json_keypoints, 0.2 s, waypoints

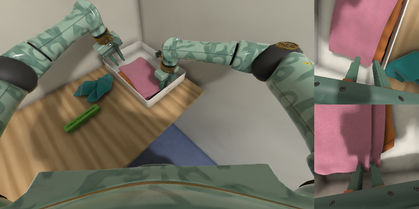R 538 -44 25, -1 12 -99, 66 -75 -10, 18. L 651 176 101, 12 -21 -97, -64 73 -24, 30. Base. Camera 163 -2 484, 50 -2 -87, -3 -100 0
{"right": {"points": [539.5, -58.9, 144.0, 525.6, -29.9, 26.8, 551.0, -58.7, 23.0]}, "left": {"points": [637.0, 201.3, 216.9, 635.0, 193.8, 94.5, 667.1, 157.4, 106.5]}, "base": [0.0, 0.0, 0.000]}

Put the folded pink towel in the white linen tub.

{"right": {"points": [534.8, -52.0, 144.9, 525.0, -28.5, 26.2, 550.1, -57.0, 24.5]}, "left": {"points": [637.1, 201.4, 216.9, 635.0, 193.9, 94.6, 667.1, 157.4, 106.5]}, "base": [0.0, 0.1, -0.001]}
